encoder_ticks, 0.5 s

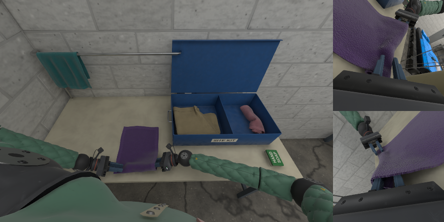R joints 42 25 -98 100 -60 24 -58, 390 222 35, -34 88 -32, 87 16 -47, 24. L joints 25 83 -98 114 25 28 -147, 308 378 30, 33 -83 -45, -72 -53 44, 23. Torso joints 923. Base. Head 20 49. Camera 132 33 859, 62 22 -76, 34 -94 0
2524,2327,930,3187,1360,2317,1392,24,2328,2990,935,3346,2331,2369,377,23,923,0,0,2048,2277,2603

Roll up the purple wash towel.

2522,2378,956,3210,1377,2354,1369,24,2329,2988,934,3345,2329,2366,380,24,923,0,0,2048,2276,2603
